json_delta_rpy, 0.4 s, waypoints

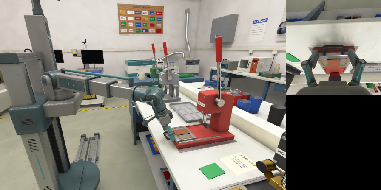R 664 -446 46, 34 0 -94, 0 100 0, 84. Camera 393 -1021 478, 21 92 -33, 97 -23 -1

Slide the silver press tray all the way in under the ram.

{"arm": {"position": {"x": -0.1, "y": -0.1, "z": -0.2}, "grip": 0.60}}
